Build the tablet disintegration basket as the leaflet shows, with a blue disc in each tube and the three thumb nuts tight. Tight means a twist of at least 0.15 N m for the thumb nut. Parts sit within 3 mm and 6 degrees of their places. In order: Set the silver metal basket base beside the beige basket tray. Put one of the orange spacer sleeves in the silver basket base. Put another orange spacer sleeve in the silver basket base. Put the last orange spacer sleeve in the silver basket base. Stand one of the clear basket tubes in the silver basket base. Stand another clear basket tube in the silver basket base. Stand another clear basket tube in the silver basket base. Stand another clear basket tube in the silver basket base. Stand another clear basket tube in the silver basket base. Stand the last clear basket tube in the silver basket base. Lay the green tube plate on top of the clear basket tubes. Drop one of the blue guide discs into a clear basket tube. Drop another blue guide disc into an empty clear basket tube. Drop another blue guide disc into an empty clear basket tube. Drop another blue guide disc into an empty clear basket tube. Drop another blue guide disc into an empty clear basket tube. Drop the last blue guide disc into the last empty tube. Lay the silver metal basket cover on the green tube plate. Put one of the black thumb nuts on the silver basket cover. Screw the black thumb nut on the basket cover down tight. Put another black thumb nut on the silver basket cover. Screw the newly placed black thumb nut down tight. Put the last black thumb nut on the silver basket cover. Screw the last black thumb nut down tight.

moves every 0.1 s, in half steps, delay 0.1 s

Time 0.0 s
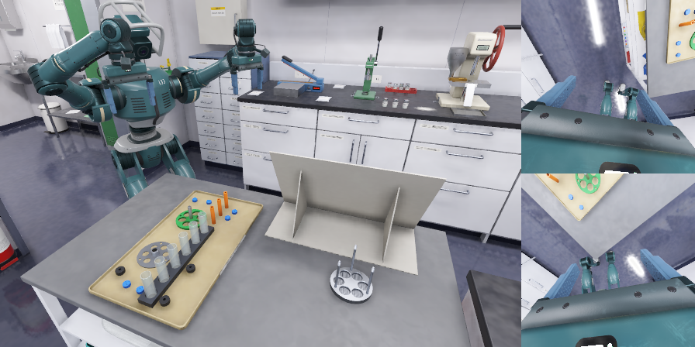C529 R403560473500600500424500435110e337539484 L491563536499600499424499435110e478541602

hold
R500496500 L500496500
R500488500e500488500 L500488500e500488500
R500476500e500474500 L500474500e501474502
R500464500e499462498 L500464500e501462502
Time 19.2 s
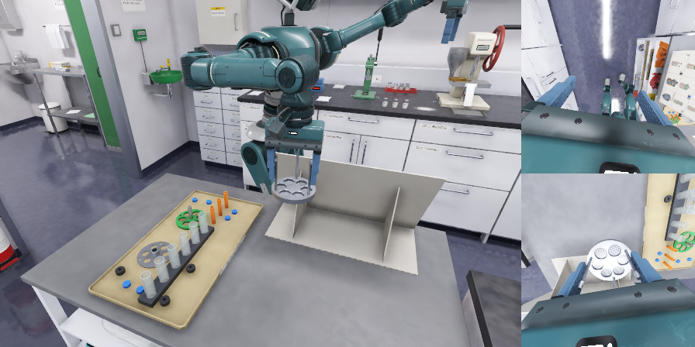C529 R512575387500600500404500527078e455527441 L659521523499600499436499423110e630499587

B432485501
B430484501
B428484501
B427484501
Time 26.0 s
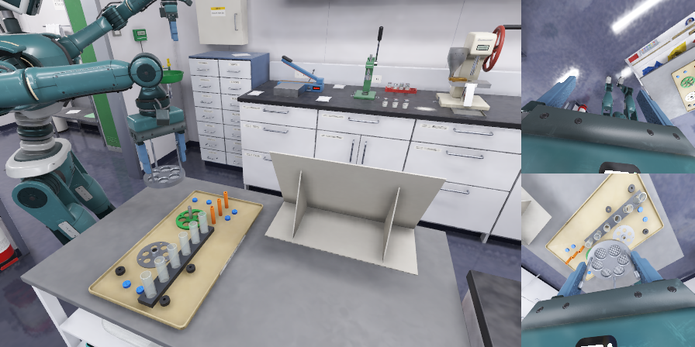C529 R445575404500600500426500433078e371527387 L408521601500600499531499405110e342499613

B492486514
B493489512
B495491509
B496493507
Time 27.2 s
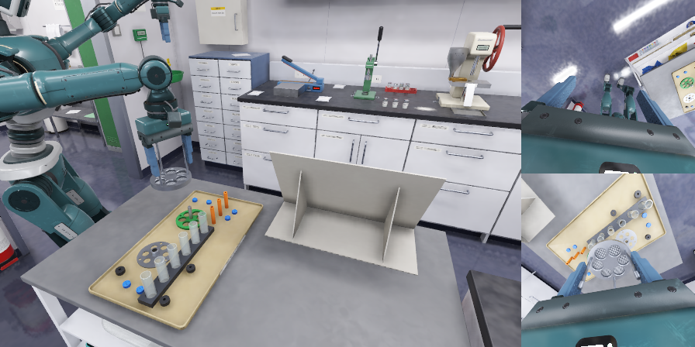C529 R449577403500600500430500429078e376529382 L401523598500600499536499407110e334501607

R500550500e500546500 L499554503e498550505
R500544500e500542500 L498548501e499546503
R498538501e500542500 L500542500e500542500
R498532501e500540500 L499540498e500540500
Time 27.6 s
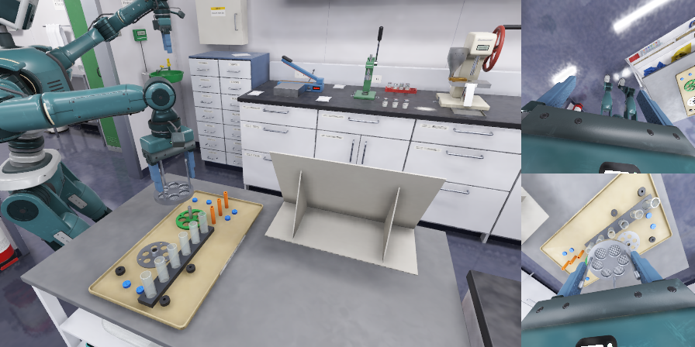C529 R449588403500600500430500429078e376538382 L401533598500600499537499407110e334511607

R498536501e500538500 L500540500e500540500
R500532500e500538500 L498538501e499538498
R500532500e500540500 L498536501e501540497
R498528501e501540502 L500530500e502538495
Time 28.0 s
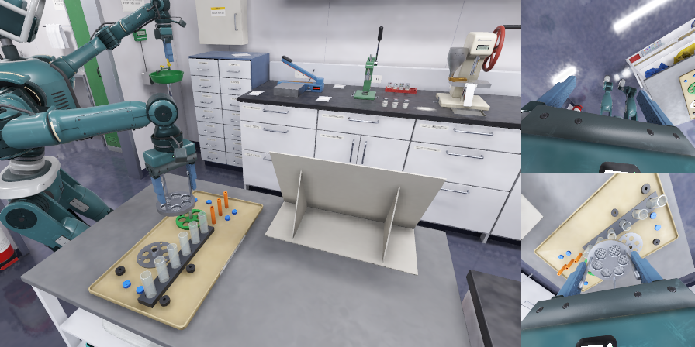C529 R449597403500600500430500429078e376549382 L401543598500600499536499407110e334521607

R498516501e501528502 L500520500e502524495
Le501508497
hold
hold
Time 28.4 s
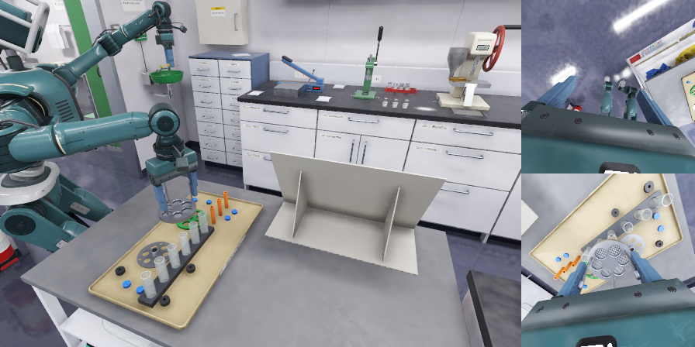C529 R449601403500600500430500429078e376553382 L401546598500600499536499407110e334524606

hold
hold
R497482504
R495470512500504500500
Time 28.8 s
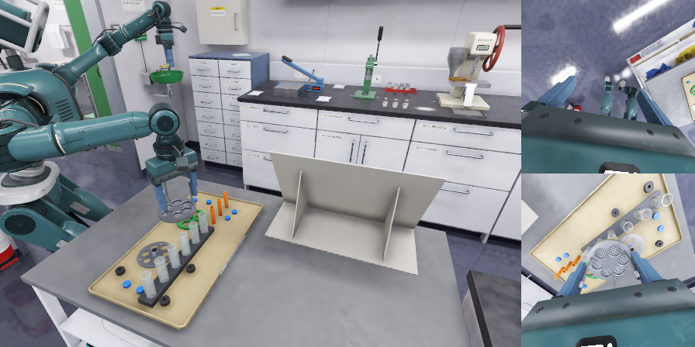C529 R448601403500600500430500429078e376552382 L401546598500600499536499407110e334524606

R481470541500510500500
R467484571501514502500
R458496589501518502500
R454504595501524502500
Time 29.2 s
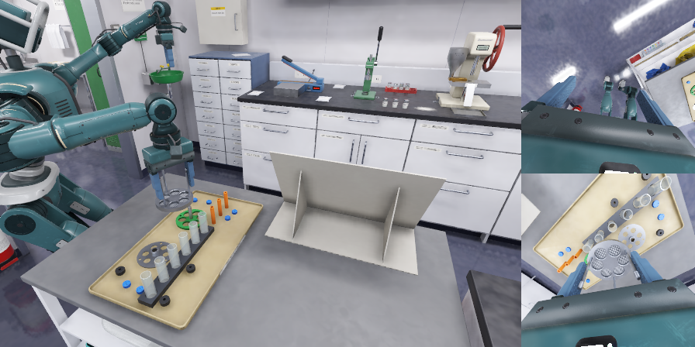C529 R444596413500600500424500435078e376552382 L401546598500600499536499407110e334524606

R452508596503528501500
R454512595503528501500
R454516595500530500500
R454520595501532502500e527490522
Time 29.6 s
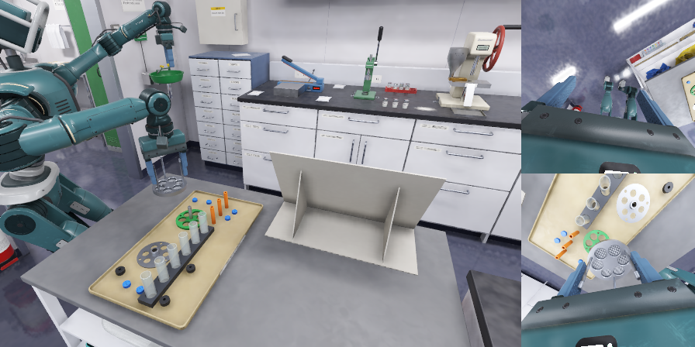C529 R434599434500600500413500451078e379552384 L401546598500600499536499407110e334524606

R455522592501532502500e528484524
R455524592501534502500
R457530592501534502500
R458536589503532501500
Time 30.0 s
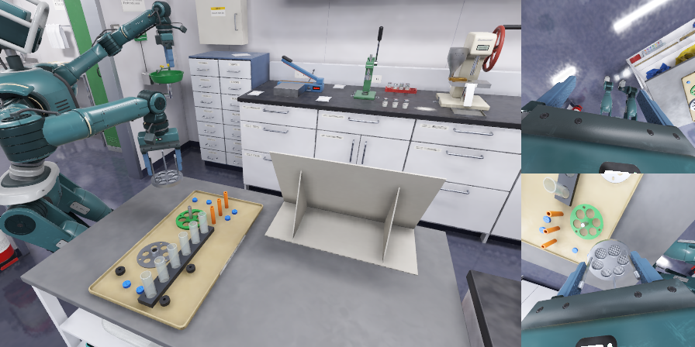C529 R424605453500600499403500474078e386549390 L401546598500600499536499407110e334524606

R459542586502530499500
R460550581500528500500
R466564569501526502500
R474574554503522501500e534514550
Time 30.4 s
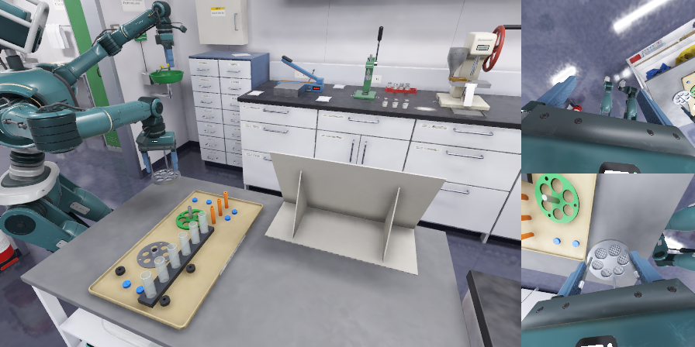C529 R415616471500600499400500496078e395551401 L401546598500600499536499407110e334524606

R484574531503516501500
R494562510500512500500
R500542500
R502522499
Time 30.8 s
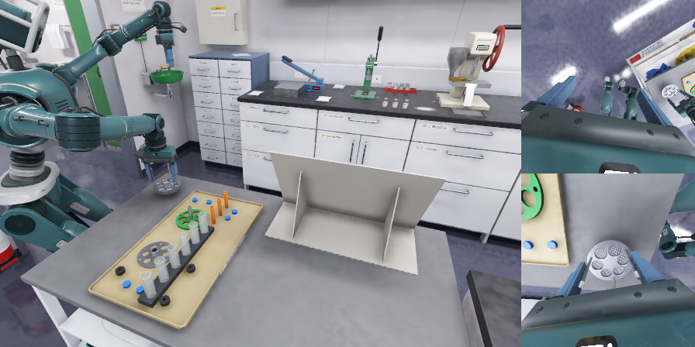C529 R412631477499600499400499508078e399555406 L401546598500600499536499407110e334524606

R502512499
R500508500
R500504500
hold
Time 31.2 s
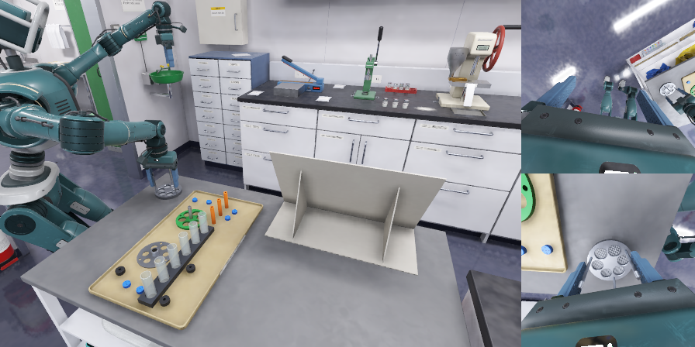C529 R413634477500600500400500507078e399556406 L401546598500600499536499407110e334524606

hold
R500496500
hold
hold
hold
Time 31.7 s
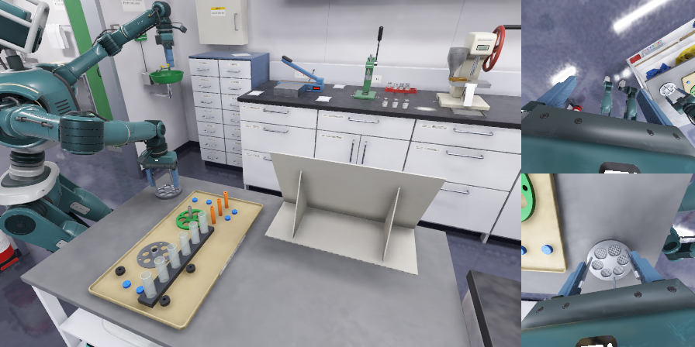C529 R413634477500600499400500507078e399556406 L401547598500600499536499407110e334525606

R500500500499500498516
hold
hold
R500502500
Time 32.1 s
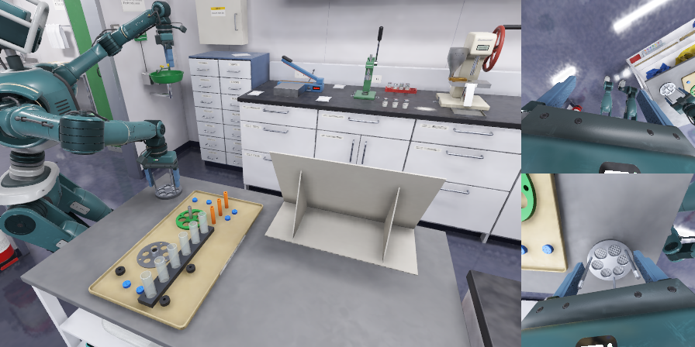C529 R413634477500600499400500507094e399555407 L401546598500600499536499407110e334524606

R500496500501500502500
R500484500
R500466500
R500446500
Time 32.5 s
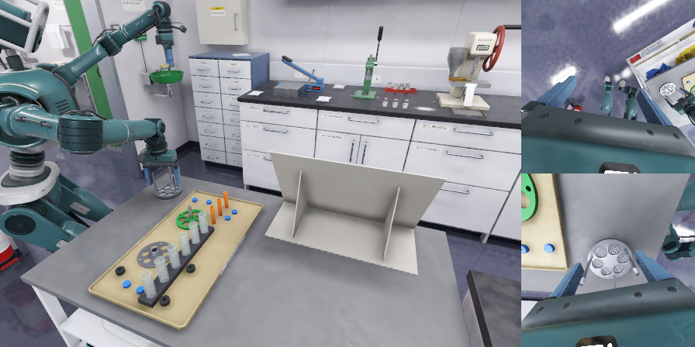C529 R413631477500600500400500507094e399555406 L401546598500600499536499407110e334525606

R500438500
R500448500
R500466500
R500484500
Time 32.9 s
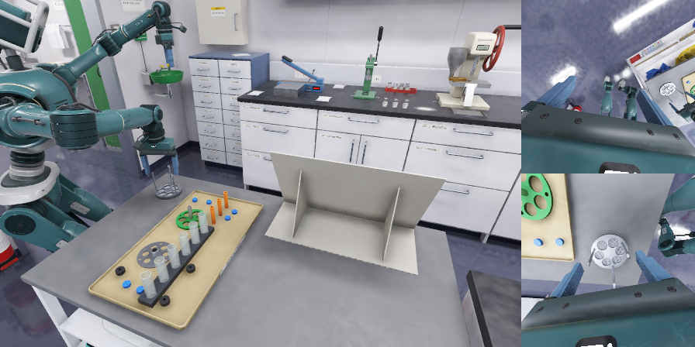C529 R413620477500600500400500507094e397551404 L400546598500600499536499407110e334525606

hold
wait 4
R502502499
hold
hold
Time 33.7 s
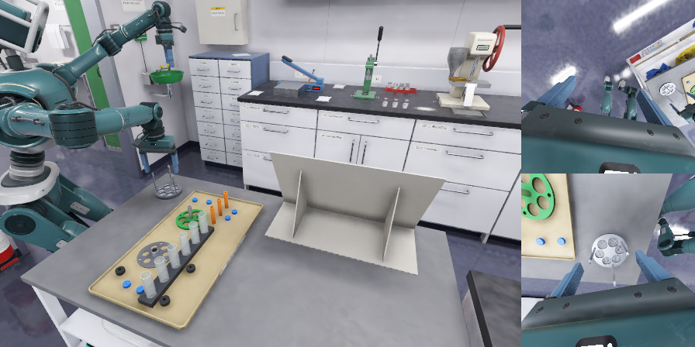C529 R413619477500600499400500507094e397551404 L401546598500600499536499407110e334525606

hold
R511488495502502499460
R526476489502500499460
R556474478500500500460
R583480469500500500460
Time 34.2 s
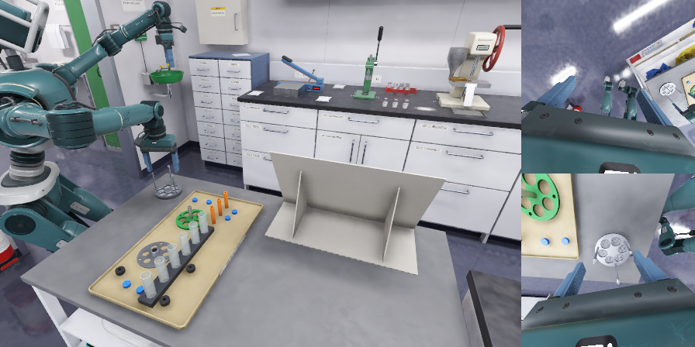C529 R415617475500600500400500508082e397550403 L401546598500600499536499407110e334525606

R599488461500498500460e502496504
R604494458500498500460e505492509
R606496457500498500467
R606498457
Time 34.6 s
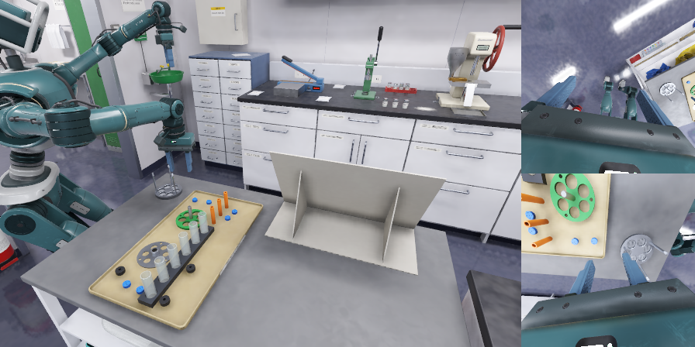C529 R438614467499600500400499507041e397549405 L400547598500600499536499407110e334525606

R604502458499498498500
R605508460
R602514462
R592522464499498498500
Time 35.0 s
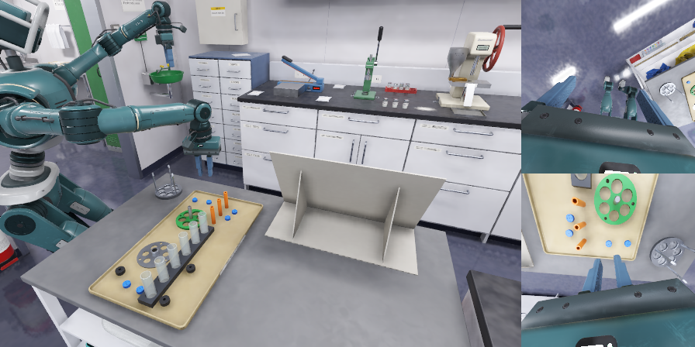C529 R458614459499600500400499506022e401551411 L400546598500600499536499407110e334525606

R558532477
R522536491
R504524498
R501510502
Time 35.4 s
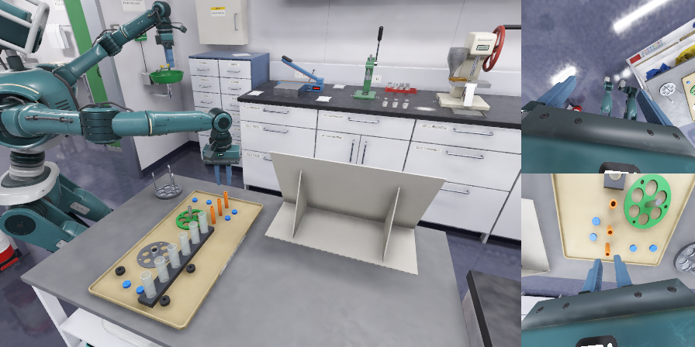C529 R471620454499600500400499505022e405555419 L401546598500600499536499407110e334525606

R501502502
hold
R500502500
R500512500
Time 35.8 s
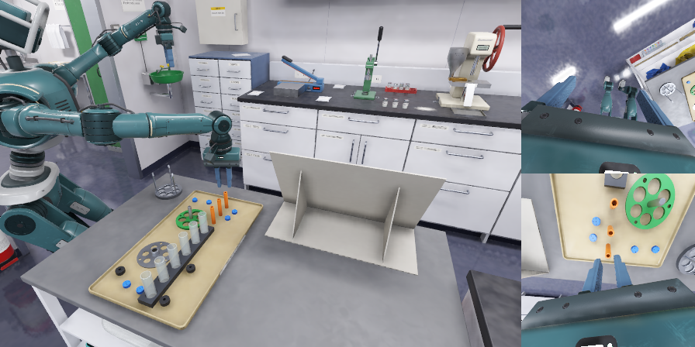C529 R471621454500600500400500505022e405555419 L401546598500600499536499407110e334525606

R501524502
R501530502
R501530502
R500530500
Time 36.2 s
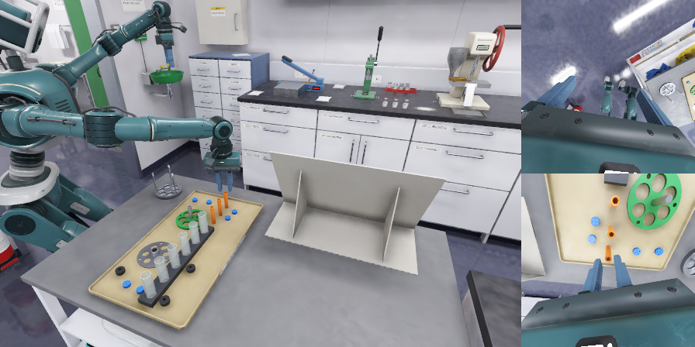C529 R471627454500600500400500505022e405558420 L401546598500600499536499407110e334525606

R500528500
R500524500
R499522498
hold
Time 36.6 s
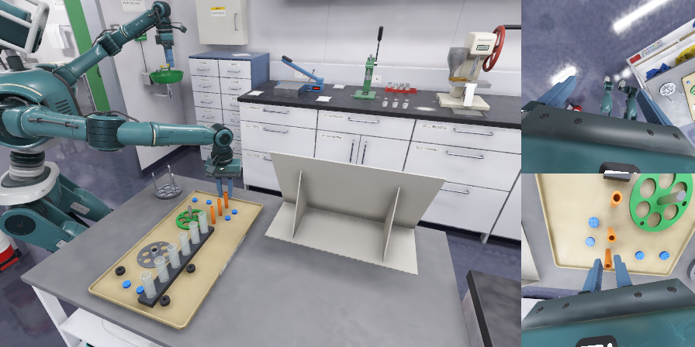C529 R471632454500600500400500505022e406560421 L401546598500600499536499407110e334525606

R500504500
hold
hold
R500500500500500500487
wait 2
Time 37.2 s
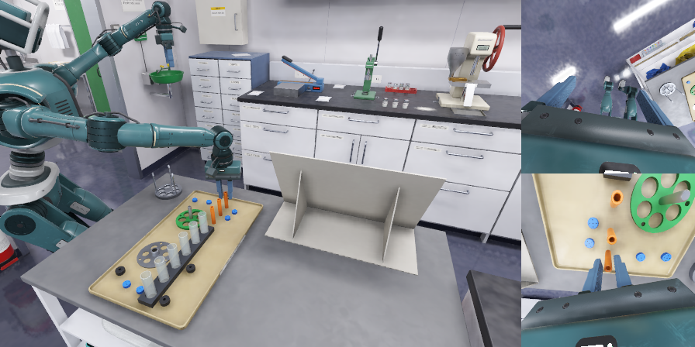C529 R471633454500600500400500505013e406561421 L401546598500600499536499407110e334525606

hold
R500492500
R500476500500500500497
R498452501500498500497
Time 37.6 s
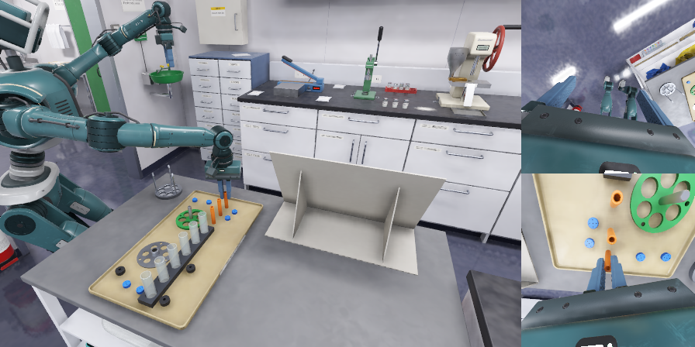C529 R471632454500600500400500505012e405560421 L401546598500600499536499407110e334525606

R493428504500498500497
R477420512500494500497
R449426524500488500497e484456463
R429440532500482500497
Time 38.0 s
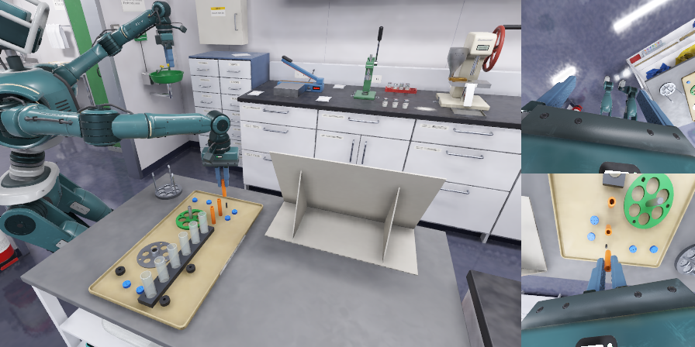C529 R467617456500600500400500501011e403552415 L401546598500600499536499407110e334525606

R415452536501478502497
R410464539501476502497
R409470542499474503497
R407476543498474501497
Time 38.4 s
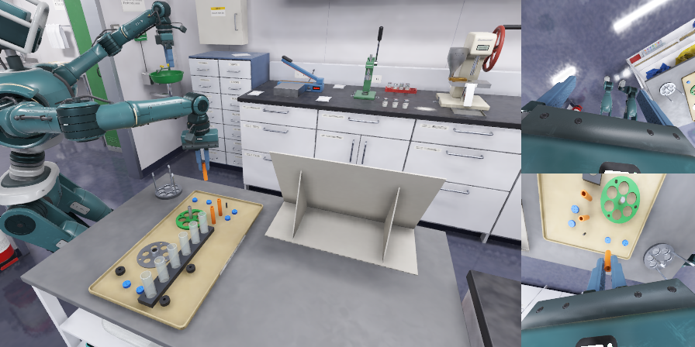C529 R449607464501600500401501485011e398548407 L401546598500600499536499407110e334525606

R407480543500476500497
R406488541501478502504
R411496541501480502500
R430506534501486502500e500496500
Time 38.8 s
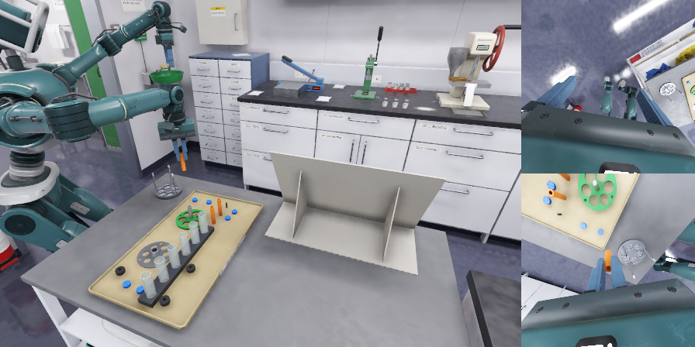C529 R432604471501600500405501470011e397546404 L400546598500600499536499407110e334525606

R460520518501492502500e502498504
R484522508
R495514503
hold
